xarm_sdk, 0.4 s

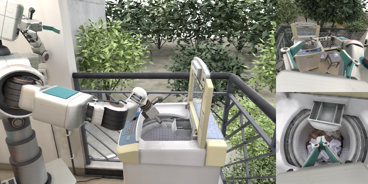R 723 -387 859, 55 -21 -81, -34 -94 1, 0. L 298 118 1401, 35 -89 -29, -93 -36 -2, 144. Camera -32 -1133 1474, 57 74 -35, 79 -62 -3
right.set_servo_cartesian([722.7, -386.6, 858.5, 179.4, -35.8, -19.7])
right.set_gripper_position(0)
left.set_servo_cartesian([298.3, 117.9, 1400.6, -175.9, -73.0, -73.0])
left.set_gripper_position(850)

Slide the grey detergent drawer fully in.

right.set_servo_cartesian([727.8, -389.1, 848.6, 180.0, -36.1, -20.0])
left.set_servo_cartesian([298.2, 117.9, 1400.7, -176.0, -73.1, -73.0])
